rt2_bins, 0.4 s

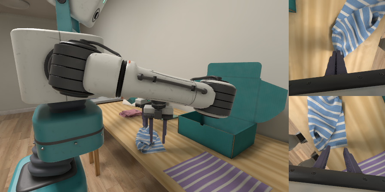R 396 -47 62, 1 4 -100, 77 -63 -2, 46. L 462 163 56, 0 0 -100, -96 -29 0, 2. Base. Camera 3 -558 405, 52 83 -20, 85 -53 0

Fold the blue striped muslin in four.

0 134 127 118 128 127 171 163 130 130 129 128 128 135 244 128 128 128
